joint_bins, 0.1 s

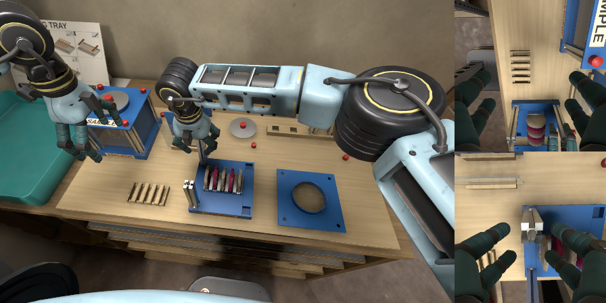R joints 95 -11 -101 68 -90 80 -10, 457 132 1012, 15 -1 -99, 0 -100 1, 44, tips 19 -30 131, 19 30 131, -19 25 130, -19 -25 130. L joints 116 82 -103 123 -81 98 41, 381 327 1105, 1 0 -100, 100 -1 1, 86, tips 19 51 131, 19 -51 131, -19 -51 131, -19 51 131. Torso joints 766. Base. Head 7 54. Camera 126 12 1457, 58 7 -81, 13 -99 0

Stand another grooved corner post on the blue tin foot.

128 128 128 128 128 128 128 101 128 128 128 128 128 128 128 128 129 128 128 128 128 128 128 128 128 128 128 197 128 128 128 128 128 128 128 128 128 128 128 128 128 128 128 128 128 128
